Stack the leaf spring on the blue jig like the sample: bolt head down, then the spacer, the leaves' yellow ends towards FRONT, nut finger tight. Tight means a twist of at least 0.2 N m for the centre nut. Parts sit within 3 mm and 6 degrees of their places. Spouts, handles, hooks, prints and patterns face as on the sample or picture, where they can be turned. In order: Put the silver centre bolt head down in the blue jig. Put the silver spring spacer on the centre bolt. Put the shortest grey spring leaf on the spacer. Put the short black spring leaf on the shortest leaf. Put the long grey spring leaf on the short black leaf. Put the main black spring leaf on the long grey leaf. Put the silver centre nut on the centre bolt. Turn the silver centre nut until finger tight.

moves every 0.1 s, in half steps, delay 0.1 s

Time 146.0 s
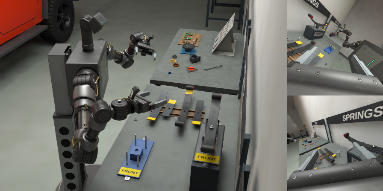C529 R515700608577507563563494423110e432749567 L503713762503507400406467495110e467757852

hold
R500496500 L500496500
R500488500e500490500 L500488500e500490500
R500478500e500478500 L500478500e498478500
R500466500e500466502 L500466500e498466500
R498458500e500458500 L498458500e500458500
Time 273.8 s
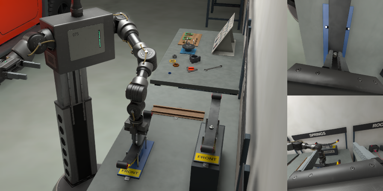C529 R389648568598507482482494402110e304697605 L490769608500600500581500442016e503675662

L498498500500618500500e498470492
L498498500500618500500
L498498500500618500500
L498498500500618500500
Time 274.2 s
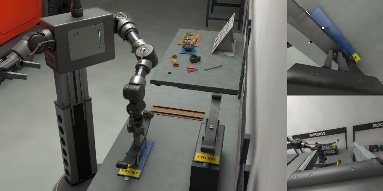C529 R389648568598507482482494402110e304697605 L490769608500600500513500401016e503670660

L498498500500618500500
L498498502500616500500e500488500
L498498502500616500500e502496502
L498498502500616500500e502500500
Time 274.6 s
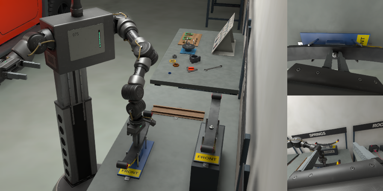C529 R389648568598507482482494402110e304697605 L490769608500600500437500423016e502667660

L498498502500592500500e502502502
L498498502500550500500
hold
hold
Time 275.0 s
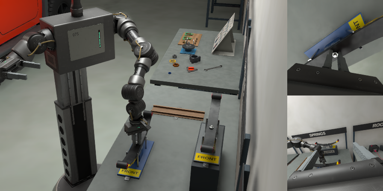C529 R389648568598507482482494402110e304697605 L490769608501600500411500455016e502667660

hold
L498498502500546500500e500496500
L498498502500594500500e500496498
L498498502502620500500e498500502
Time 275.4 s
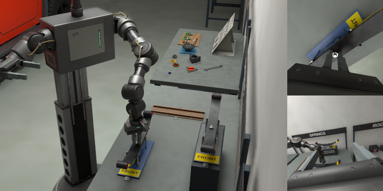C529 R389647568598507482482494402110e305696605 L490769608501600499401500483017e502667660

L498498502502614500500
L498498500500578502500
L498498500500536502500
hold
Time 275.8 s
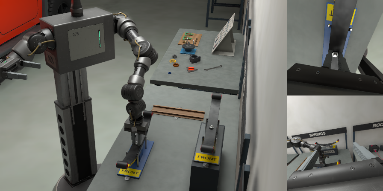C529 R389648568598507482482494402110e305697605 L490769608500600500407500536019e502666659

L498498502500502500504
hold
hold
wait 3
L498498500500500500517
